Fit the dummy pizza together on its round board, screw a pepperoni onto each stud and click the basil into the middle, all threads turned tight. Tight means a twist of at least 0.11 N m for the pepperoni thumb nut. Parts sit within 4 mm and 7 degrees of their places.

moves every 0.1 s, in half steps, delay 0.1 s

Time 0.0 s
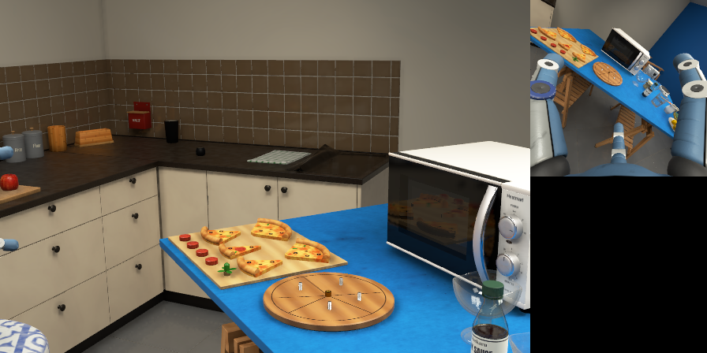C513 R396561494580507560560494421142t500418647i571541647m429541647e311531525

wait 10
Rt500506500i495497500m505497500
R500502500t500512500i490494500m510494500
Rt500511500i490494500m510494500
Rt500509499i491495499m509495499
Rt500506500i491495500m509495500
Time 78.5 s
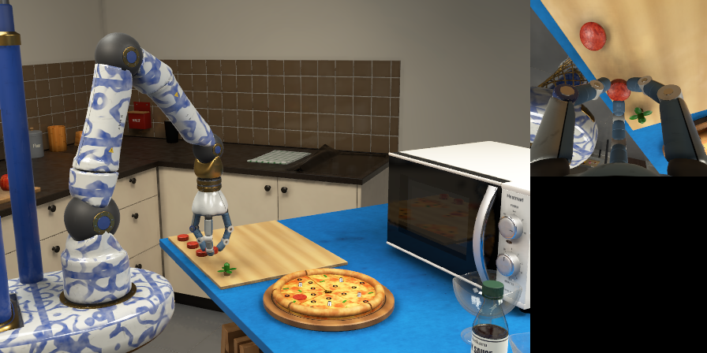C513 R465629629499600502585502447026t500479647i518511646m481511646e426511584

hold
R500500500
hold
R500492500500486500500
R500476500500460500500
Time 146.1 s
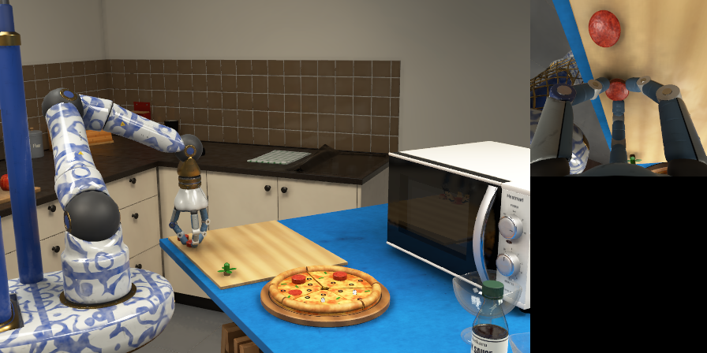C513 R451637660499600502597501476026t500478646i517509646m481511646e381543632

R500462500
R500468500
R501484499
hold
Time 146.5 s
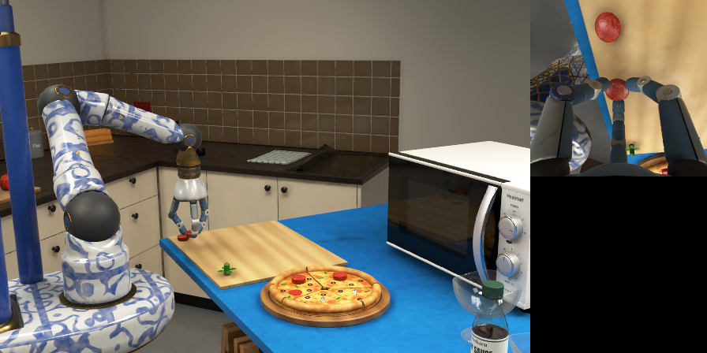C513 R451630660499600502597501477026t500478646i517509646m481511646e380540629

hold
hold
R500484500
R504468496500502500500
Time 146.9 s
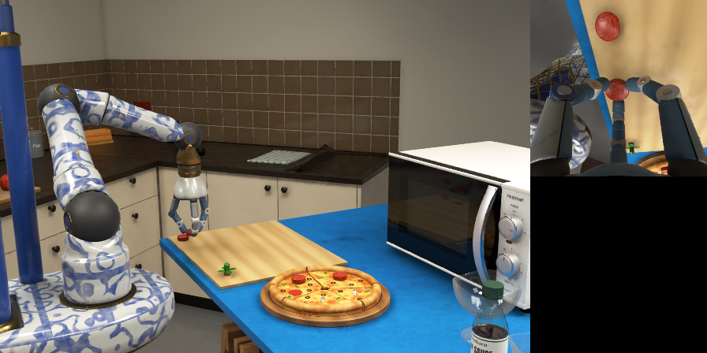C513 R451629660499600502597501477026t500478646i517509646m481511646e380540629

R528458471504502493500
R555460445507500484500e502476477
R573468426508500480500e507476479
R584476417508500477500e516474480
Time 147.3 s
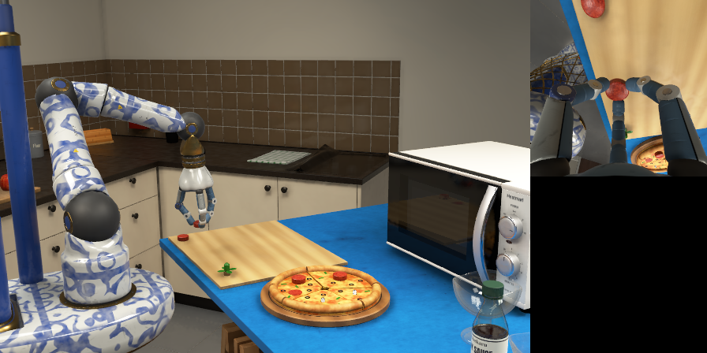C513 R459621652506600506597495476026t500478646i517509646m481511646e381536625

R591480413509500476500e528470479
R593484411508498477500e540466478
R593488411502486480500e560458474
R594492410495468482500e578452464
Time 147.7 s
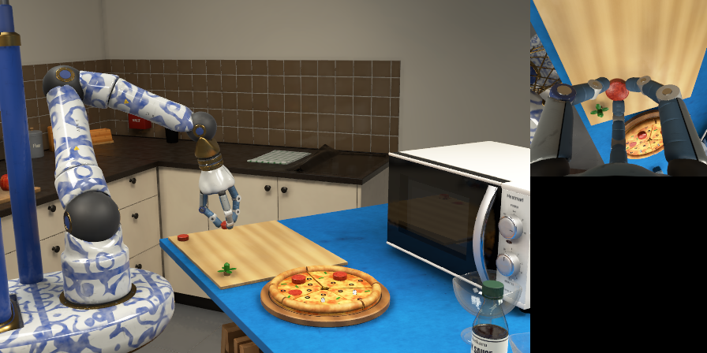C513 R478617635522597512596482477026t500478646i517509646m481511646e387529620

R595496408484436482500e599444445
R595500408475410482500e611446426
R595500408470396482500e614458421
R594500410468394484500i487494494e607478434
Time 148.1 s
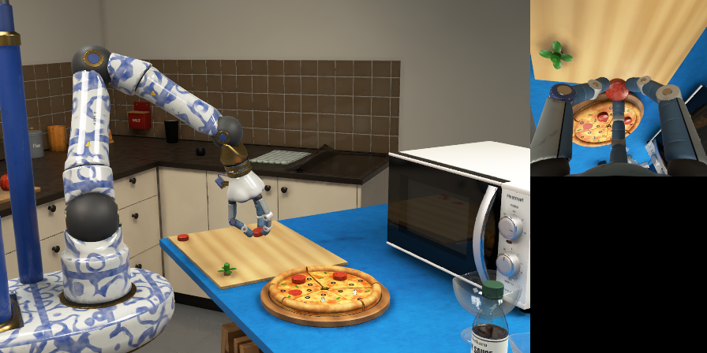C513 R498617616526595514591471529026t500478646i517509646m481511646e407518609

R594502413467394488500e602498462
R593504414469396492500e602514486
R593508414469396498500e609530499
R593512414469394504500e617542501
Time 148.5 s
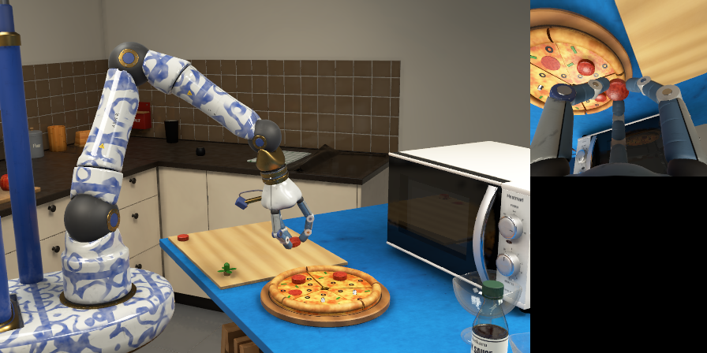C513 R517617598522597513541479589026t500478646i517510646m481511646e430516599

R594516413471394511500e624554494
R594518413473394513500e627566480
R590524417479392516500e619572464
R579530426485394516500e605574456
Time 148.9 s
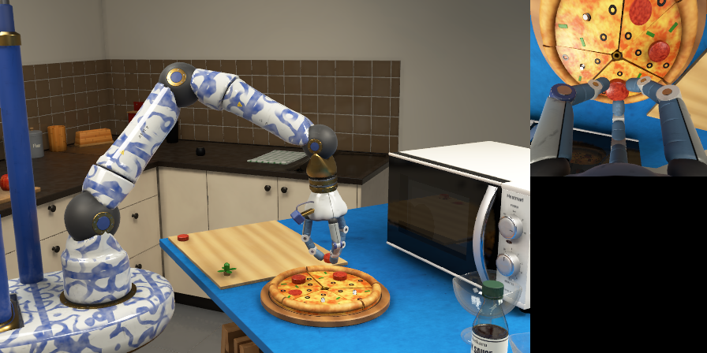C513 R537621580507600505466497594026t500478646i517510646m481511646e456528598

R551534452490414510500
R522534480496438504500
R504520496499466499500
R500506500500488497500
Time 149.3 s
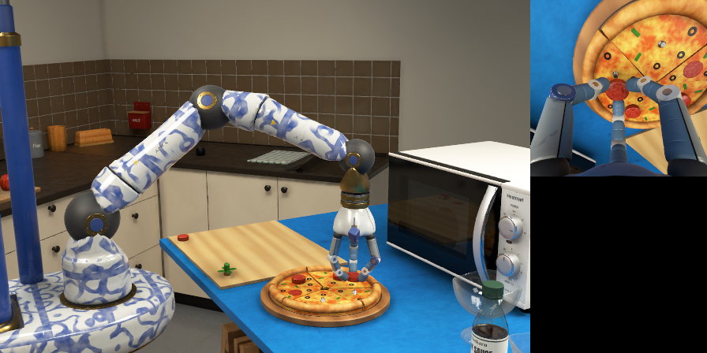C513 R546628571499600501420498559026t500478646i517510646m481511646e472539590

hold
hold
hold
R501504493
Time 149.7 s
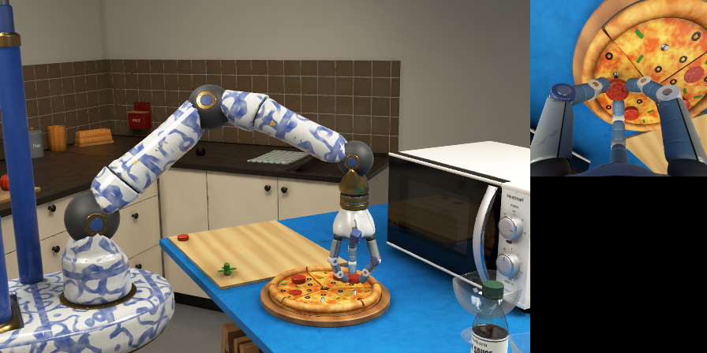C513 R546628571499600501419499559026t500478646i517510646m481511646e472539590

R501510487501500499500
R501514487
R500512492
R500510497
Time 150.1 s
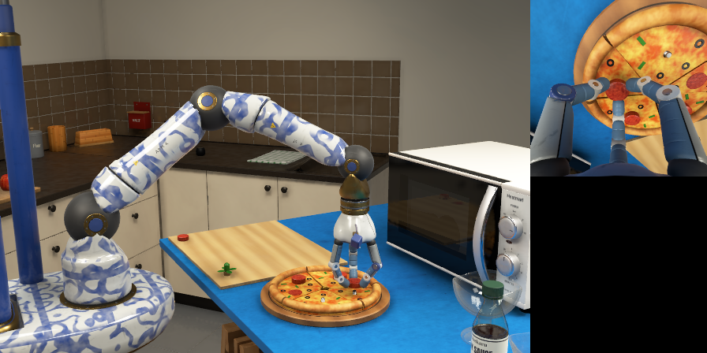C513 R546631569500600502419499559026t500478646i517510646m481511646e473540589

R500510500
R500510500
R500510500
R500508500
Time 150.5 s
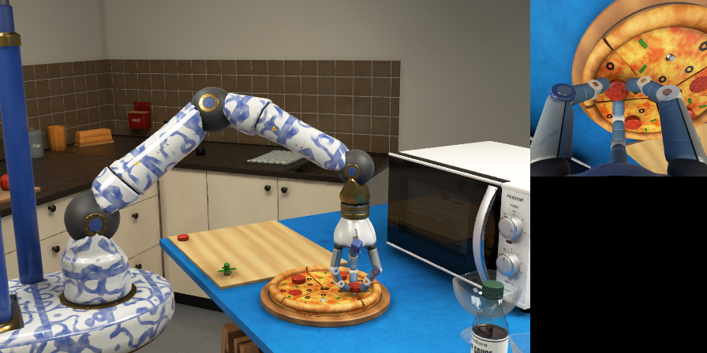C513 R546633569500600502419499559026t500478646i517510646m481511646e473540589

R500506500500508500500
R499504501500546500500
R500502503500588500500e502512527
R500500503500610500500
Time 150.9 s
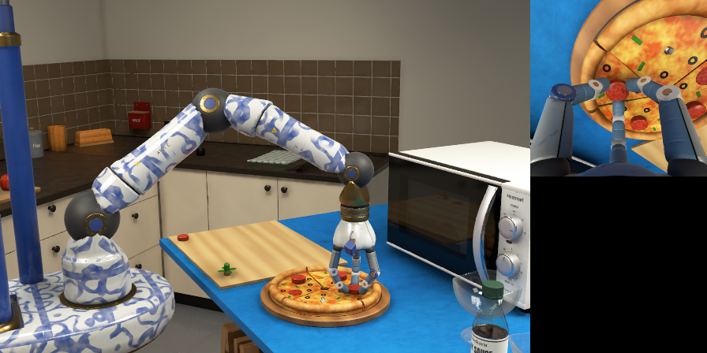C513 R546634569500600502434499575026t500478646i517510646m481511646e474541590

R500500503500612500500
R500498503500612500500e502518527
R500498503500614500500
R500498503500614500500e504520528
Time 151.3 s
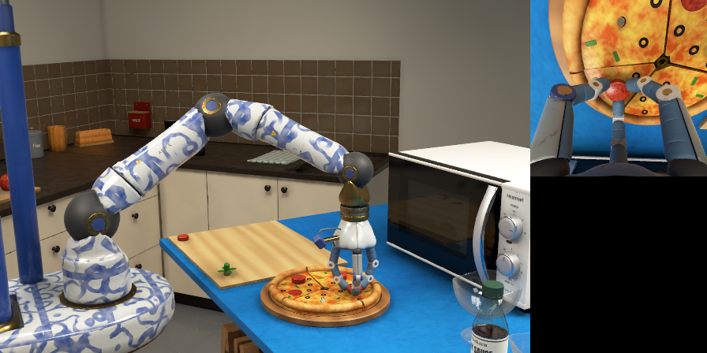C513 R546634569500600502511498599026t500478646i517510646m481511646e474544596

R500498503500612500500
R500498503500612500500
R500498503500614500500e505522521
R500498503503614500500
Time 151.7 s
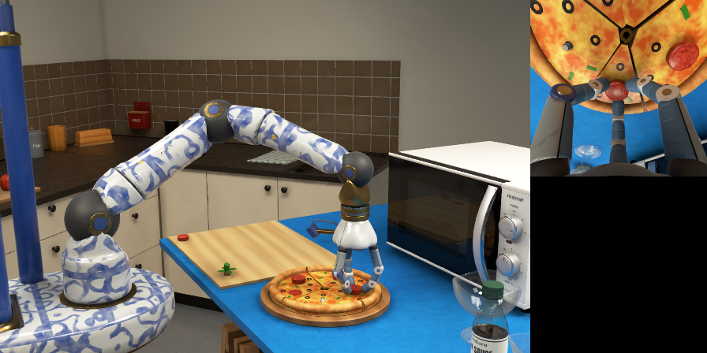C513 R547634569500600501587499549026t500478646i516510646m480511646e475550602

R500498503501612499500e505524521
R500498500500612500500
R500498500500614500500
R499498501501614501500i489493494m515492493e505522515
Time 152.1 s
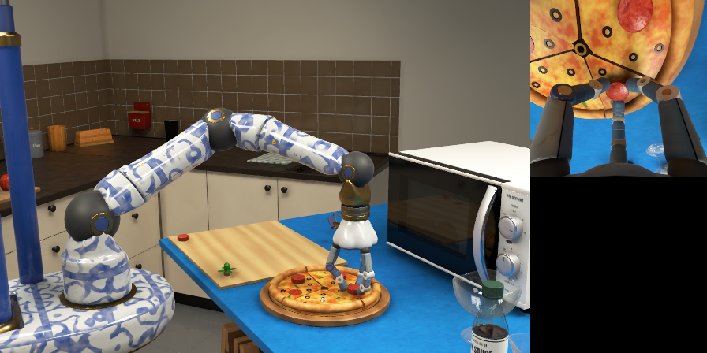C513 R547634569500600502598500479026t500478646i516510646m481511646e476553605

R499498501501614501500
R499498501500612500500
R499498501500612500500e505524515
R499498501500614500500
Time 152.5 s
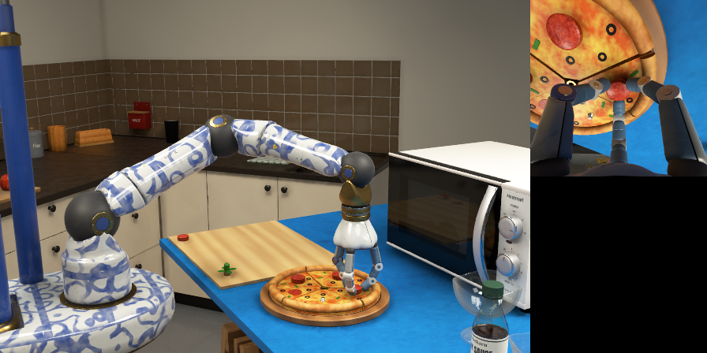C513 R547634569500600502541502409026t500479646i517510647m481512646e477559609

R499498501500614500500i487493494
R499498501500614500500e503520511
R499498501500612500500
R500498503500612500500e502520510
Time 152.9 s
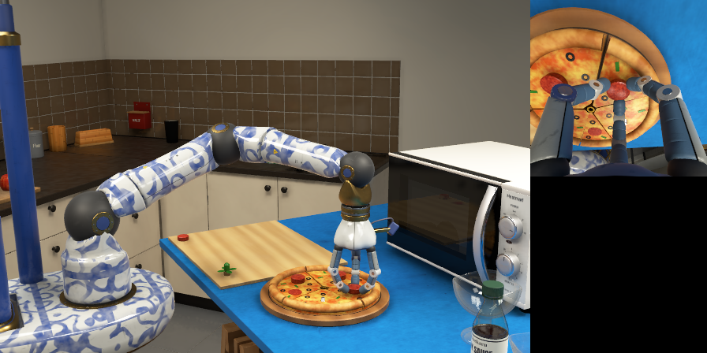C513 R547634569500600502470502405026t500479646i518510647m482512646e478562611

R499498501500606500500
R499498501500568500500i485494493m513491493
hold
R499496501501504499500
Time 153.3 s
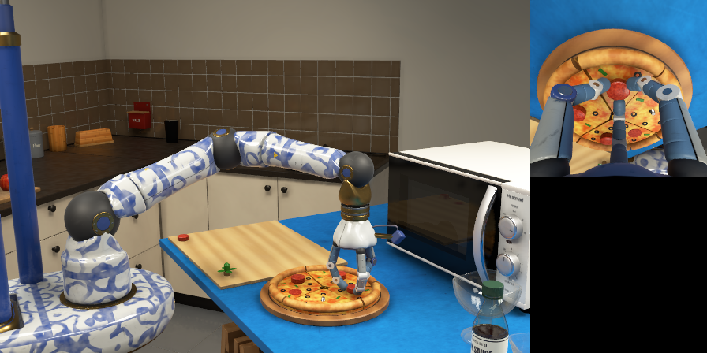C513 R547634569500600501421501439026t500479646i518510647m482512646e478566613

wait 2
Rt500507497i489495495m510493495
Rt500502499i496498499m503498499
Rt500499500i501500500m499500500
R499496501501492501500t500499500i501501500m499501500
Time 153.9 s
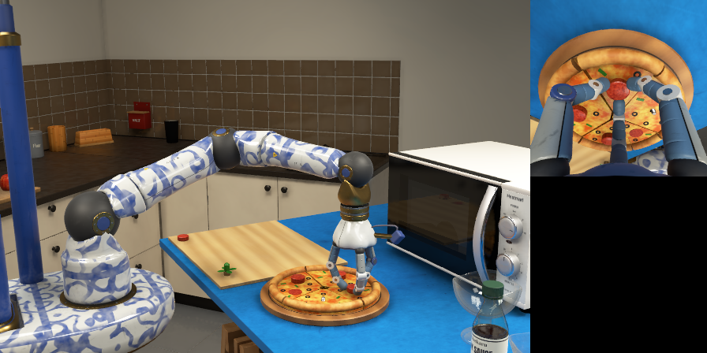C513 R547634569501600502420502439029t500478646i519510647m481512647e478565613

R500498500500454500500t500498500i501501500m499501500e501500499
R500500500500412500500t500498500i501501499m498501500
R499502499500390500500t500498500i502501499m497501500
R499502499500388500500e497482492
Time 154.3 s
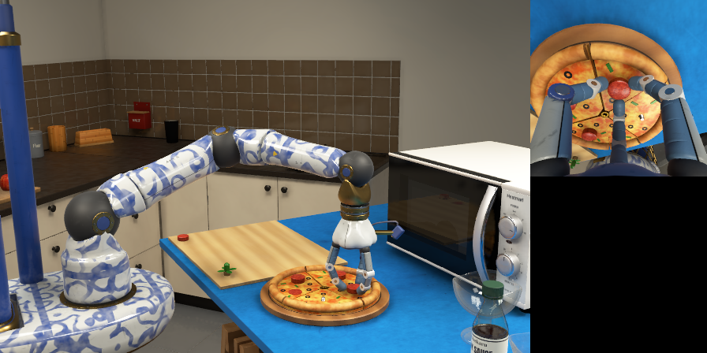C513 R547634570500600502463502407033t500475646i521512647m479513647e478563611

R499502499499388499500
R500502500499386499500t500499500i502501500
R501498499500386500500e498480487
R501498499500386500500t500499500
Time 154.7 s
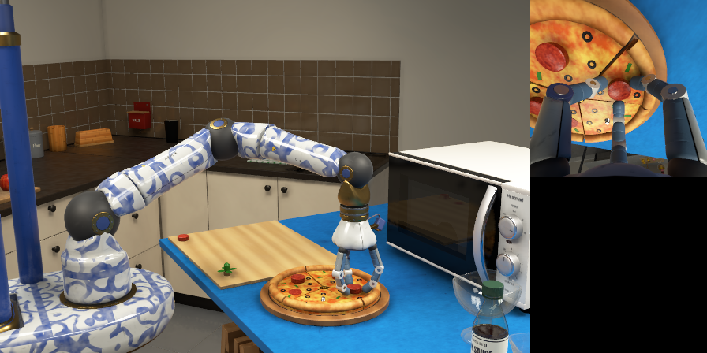C513 R546635570500600502534502406036t500474646i523513647m477513647e477560610

R500500500500386500500
R499500499500388500500m499500500e497482486
R500498497500388500500t500499500
R501498499499386499500
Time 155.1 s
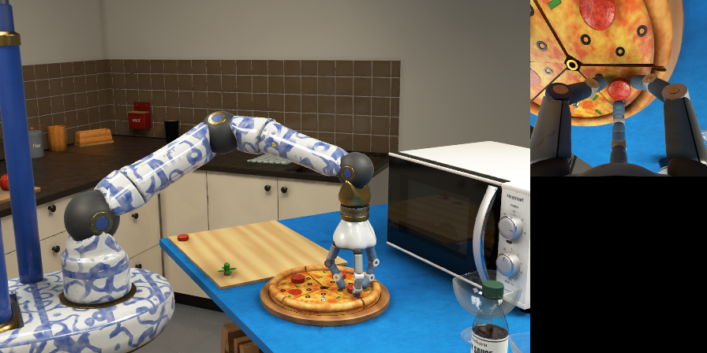C513 R547635569500600502596501471038t500474646i523513647m477513647e476554606

R499498499499386499500e497478483
R499500499500388500500
R500500500500388500500e498482482
R501498499500386500500
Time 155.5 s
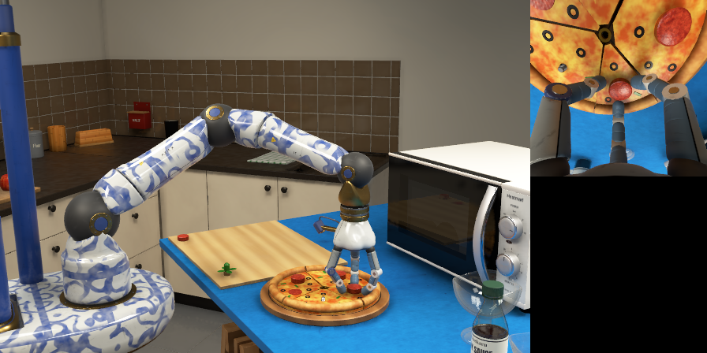C513 R547634569500600502586499552038t500473646i523513647m476513647e475550602

R500498500500386500500
R500500500500388500500e498482479
R500500497500388500500
R500500497499388499500
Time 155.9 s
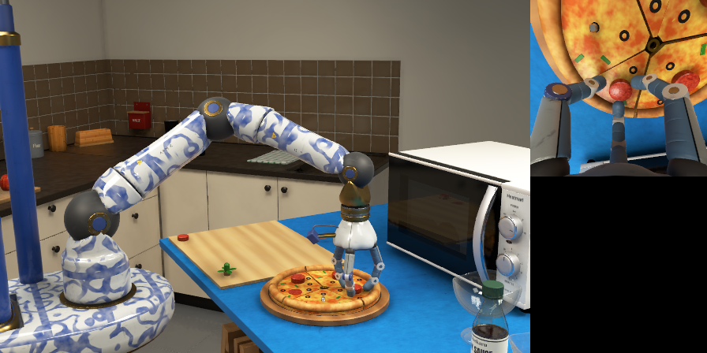C513 R547634569500600502519498598038t500473646i523513647m476513647e475546597

R500498500499386499500e497484477
R500500500500386500500
R500500500500388500500
R500500497500396500500e497486477
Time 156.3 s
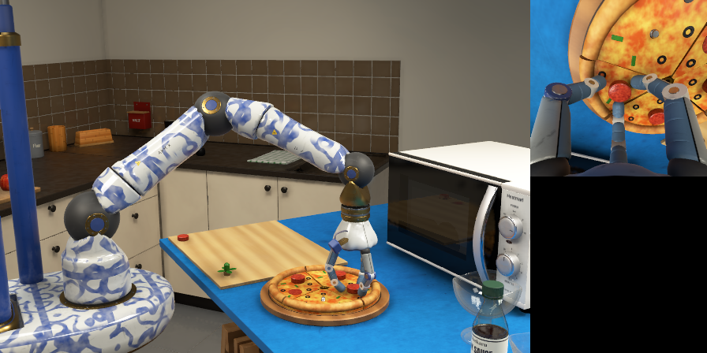C513 R547634570500600502440498580038t500473646i523513647m476513647e474542591

R499498499500434500500
R500500500500474500500
R500500500
hold
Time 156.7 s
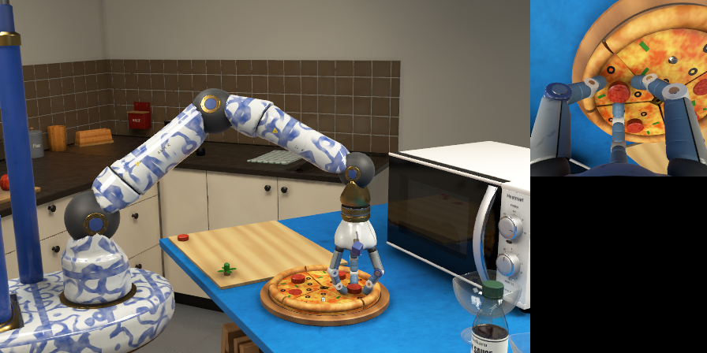C513 R547634569500600502419499559038t500473646i523513647m476513647e474541590

Rt500502501i497499500m503499500
R500500506t500504501i496498500m505498500
R499500510t500505500i496498500
Rt500506500i496497500m499500500
R500500503t500506500i496497500m498501500
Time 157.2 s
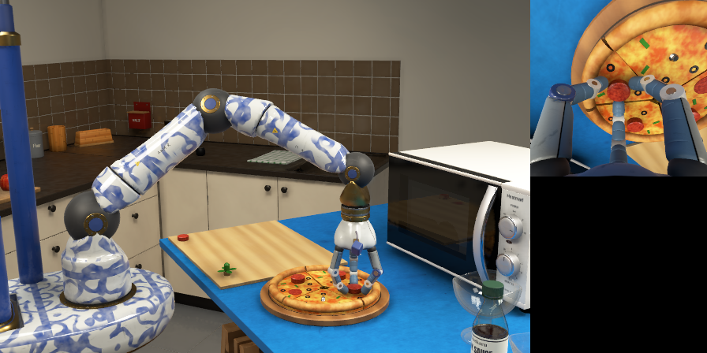C513 R547634571500600502419499559030t500477647i520512647m480512647e474541590

Rt500503499i497499499m503498499
R499500501500508500500t500505497i493496496m509495497
R499500501500546500500t500509495i488493493m514492494
R499500501500588500500t500511495i486492493m513493494e502512524
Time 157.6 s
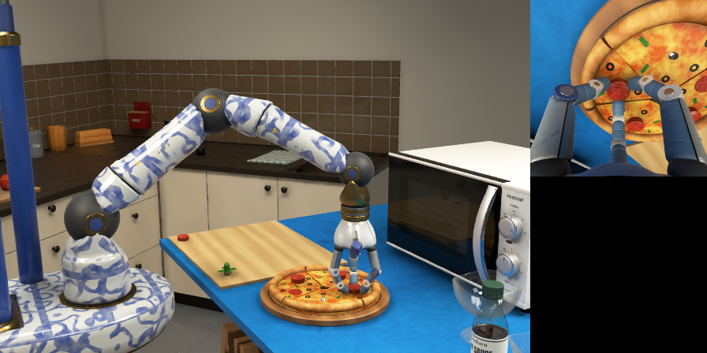C513 R547634571500600502420499561028t500478647i519511647m481511646e474541590

R499500501500608500500i488494494m511494495
R499498501500612500500i487493493m512494494
R499498501500614500500i487493494m511494495e502518527
R499498501500614500500t500511495
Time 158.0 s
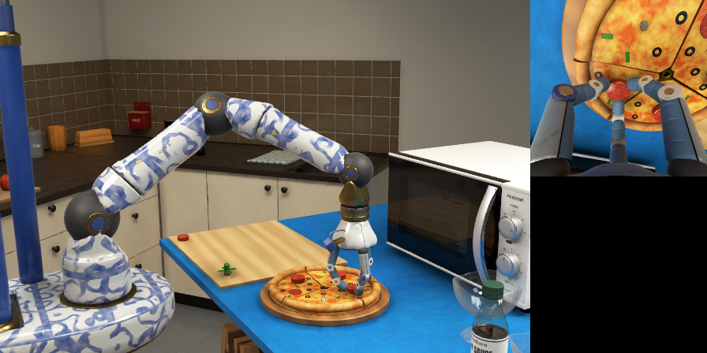C513 R547634571500600502480498598026t500478647i518510646m482510646e474544595

R499498501501614501500e503522525
R499498501501612501500
R499498501500612500500
R499498501500614500500e502520524
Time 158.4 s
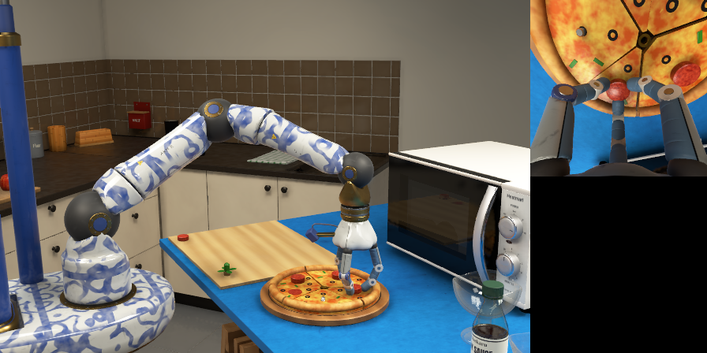C513 R547635570500600502559498581026t500479646i518510646m482510646e475548601

R499498501500614500500
R499498501500612500500i488492494m513493494e505522521
R499498501501612501500
R499498501503614500500e503522517
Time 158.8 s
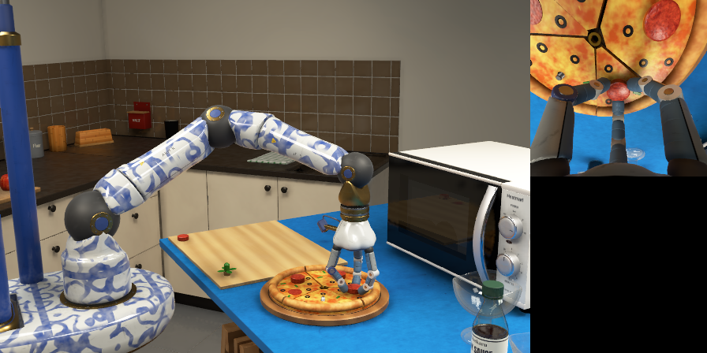C513 R547635570500600502600500500026t500479646i518511646m482510646e476554606

R499498501500614500500
R499498501500614500500
R499498501500612500500e503522514
R499498501500612500500
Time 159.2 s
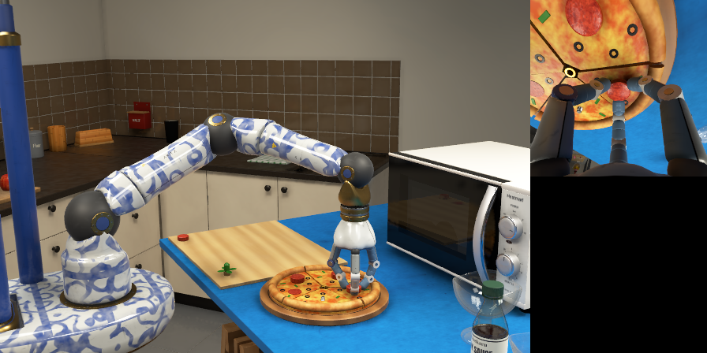C513 R547635570500600502574501433026t500479646i518511646m482510646e476557609

R499498501500614500500e503522514
R499498501503614500500
R499498501503614500500e504522510
R499498501500612500500
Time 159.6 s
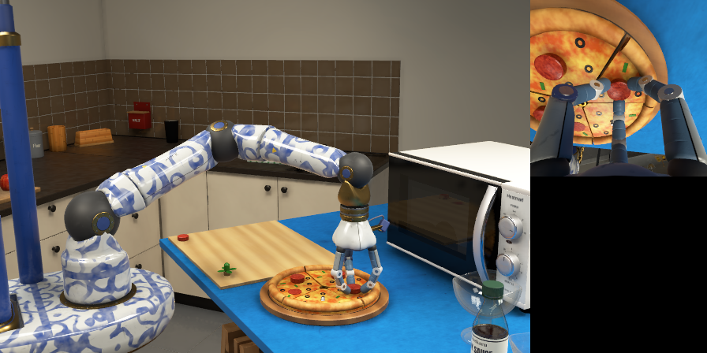C513 R546635570500600502501502400026t500479646i519511646m482511646e477561611

R499498501499612501500
R500498500500606500500e504518507
R500498500500568500500
R500498500500526500500i486492493m511492494
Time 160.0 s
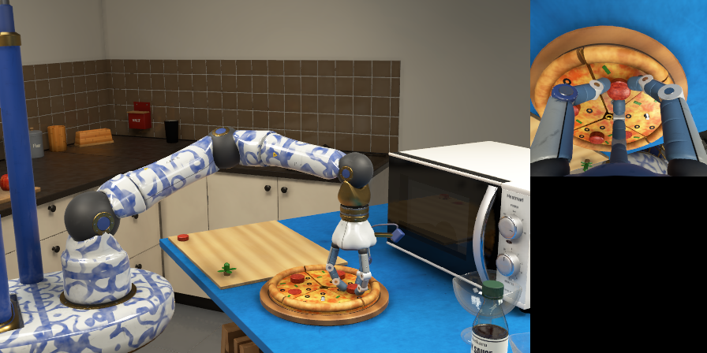C513 R546635570500600502423501436026t500479646i519510646m483511646e478567614

Rt500508497i488493494m509493495
Rt500507497i489494495m507494496
Ri490494495
hold
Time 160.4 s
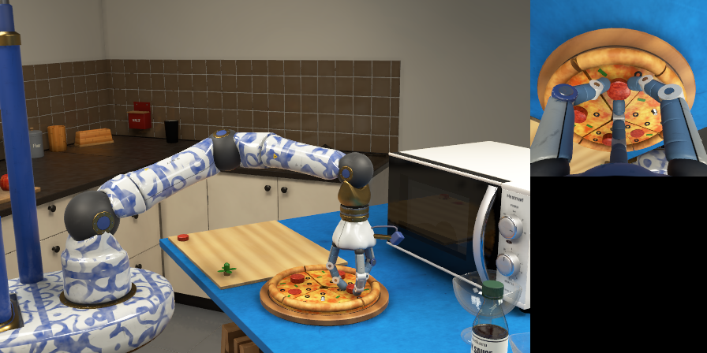C513 R546635570500600502420501440026t500479646i519510646m483510646e478567613

hold
R499496501
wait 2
R500496500t500506498i492495496m506496497
R500494500t500502499i497498499m502499499
Rt500499500i501500500m499500500
R500496500500492500500t500499500i501501500m499500500
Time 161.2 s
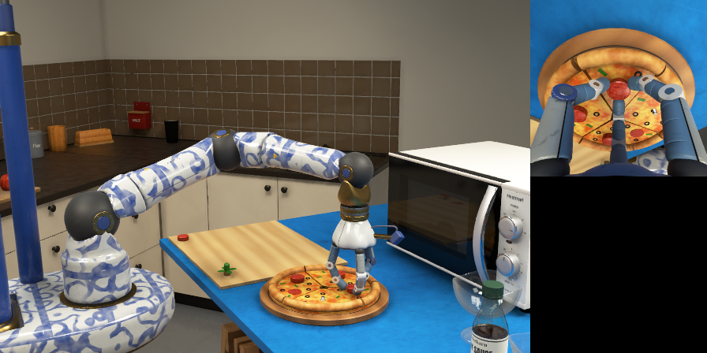C513 R546635570500600502421501439028t500478647i520511647m482511646e478566613

R500496500500454500500t500498500i501501500m499501500
R500498500500412500500t500498500i502501500m498501500e497486494
R499498501501392499500t500497500m498502500
R499500499500388500500m498502500e496482493
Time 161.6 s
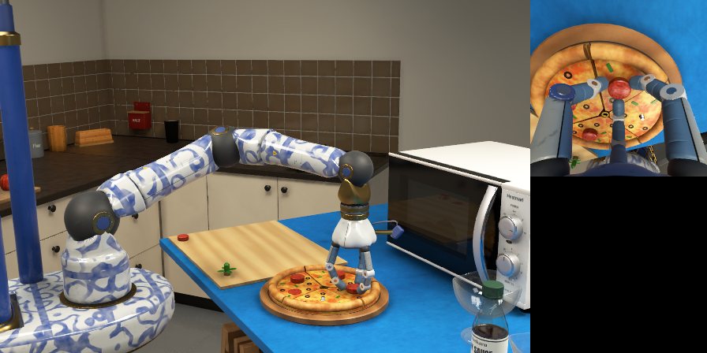C513 R546634570500600502453502412033t500476647i522512647m480512646e478564613

R499500499500386500500t500498500i501501500m498501500
R500500500500386500500e497484492
R500498500500388500500
R500498500500388500500m499500500
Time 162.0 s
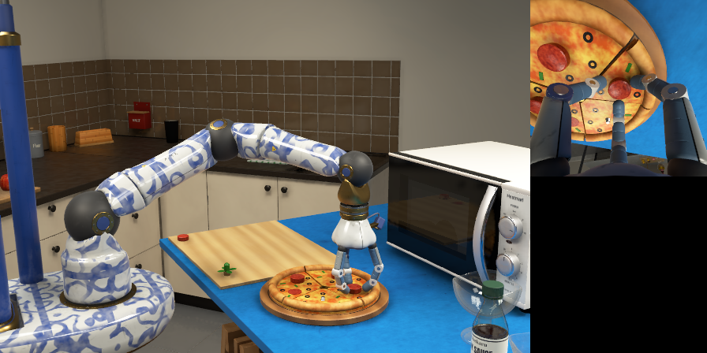C513 R546634570500600502543502410037t500473647i523513647m478513646e477559610

R500498500500386500500e495478487
R500500500500386500500
R500500500500386500500
R501498499501388499500e495478485
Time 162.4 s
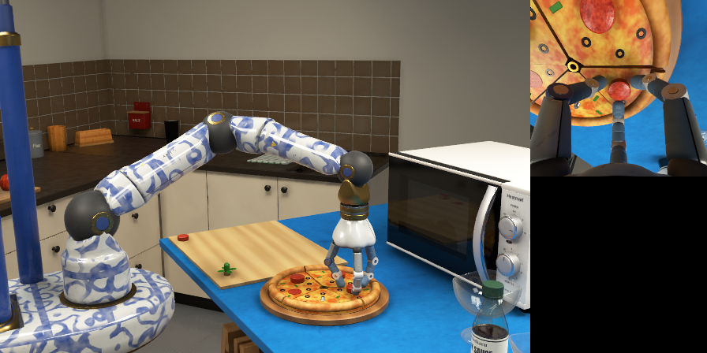C513 R546634571500600502592501462037t500473647i523513647m477513646e476556608

R500498500500388500500
R500500500499386499500
R500500500500386500500e495480482
R500498500500388500500
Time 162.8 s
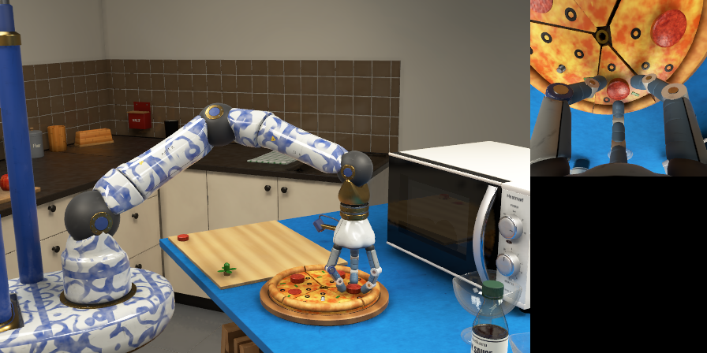C513 R546634571500600502585499552037t500473647i523513647m477513646e475550603

R500500500500388500500
R499500499499386499500e497482480
R500498500500386500500
R500500503500388500500
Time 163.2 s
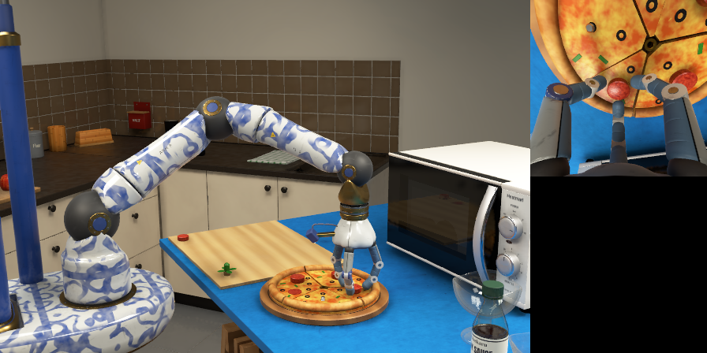C513 R546634571500600502519498598037t500473647i523513647m477513646e474546598

R500500500500388500500e497482477
R499500499500386500500
R500500500500386500500
R500500500500396500500e497488477
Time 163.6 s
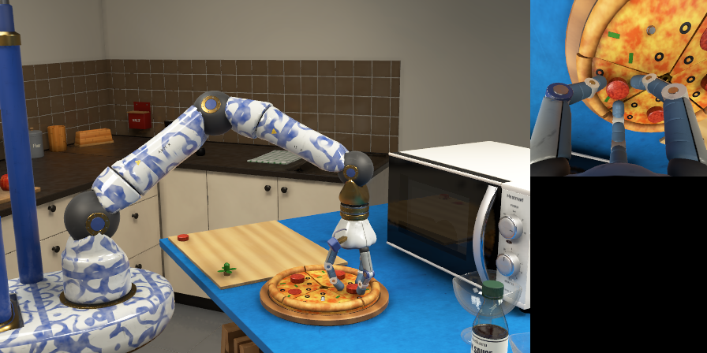C513 R546634571500600502440498580037t500473647i523513647m477513646e474542592

R500498500500434500500
hold
R500498500501496499500
hold
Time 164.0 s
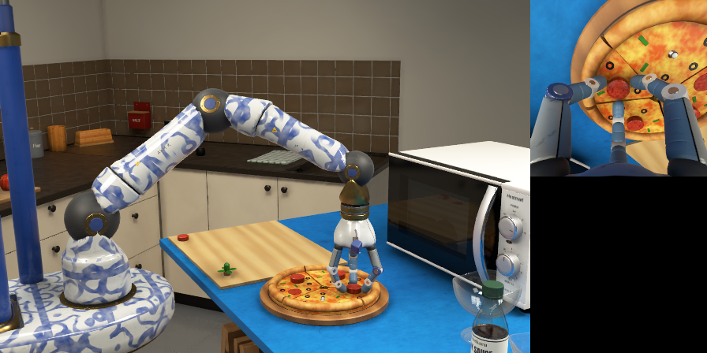C513 R546634571500600502419499559037t500473647i523513647m477513646e473541591

R500500500
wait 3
R500502500
hold
R500500500
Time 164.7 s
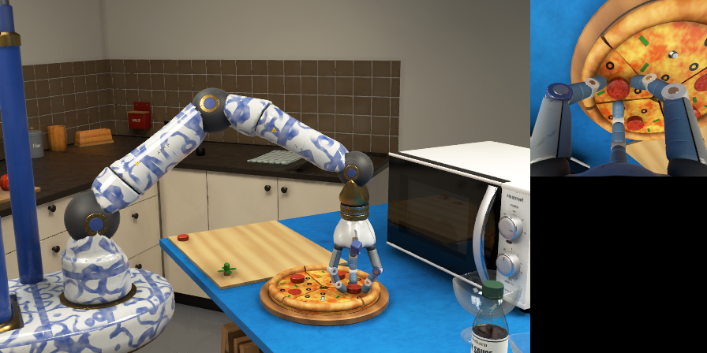C513 R547634571500600502419499559037t500473647i523513647m477513646e474541591

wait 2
R500500500t500505500i495497500m504498500
R500502500
Rt500505500i495497500m504498500
Rt500501500i499500499m504498500
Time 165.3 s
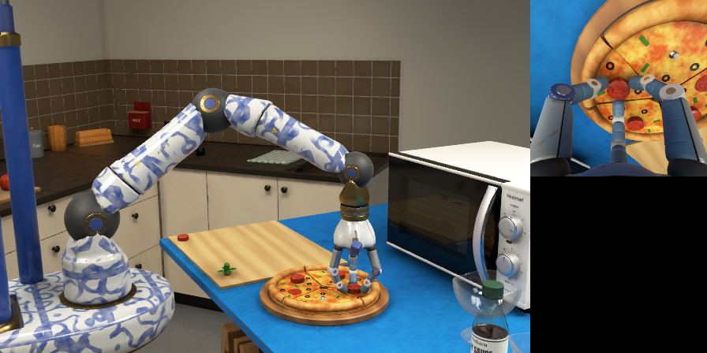C513 R547634571500600502419499559031t500477647i521511647m479512646e474541591

Rm504498500
R500500500500508500500m504498500
R500500500500546500500t500505498i493496498m504498498
R499500499500588500500t500509497i489493496m508495496e502512527
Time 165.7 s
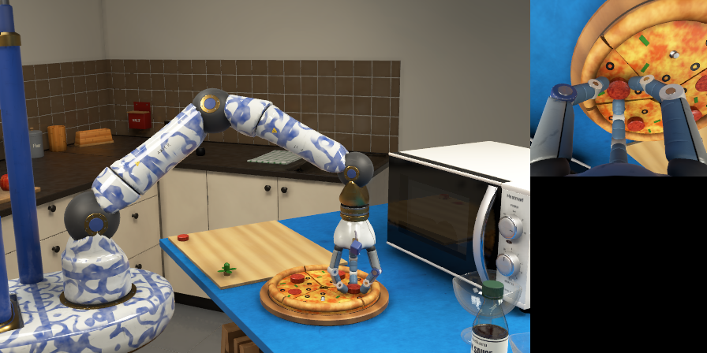C513 R547634571500600502420499561029t500477647i521512647m482510647e474541591

R499500499499608501500t500510496i488493495m509494495
R499500501499612501500t500511496i488493494m510493494
R499500501500614500500t500512495i487492494m512493493
R497500500500614500500i487491494e502520527
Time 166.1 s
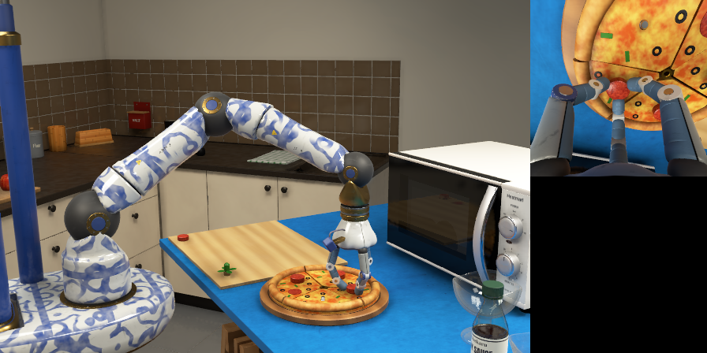C513 R547634571500600502480498598026t500478647i518511646m483510646e474544596

R499500501501612501500m513493494
R499500501501612501500m513493493
R499500501500614500500e503522525
R499500501500614500500
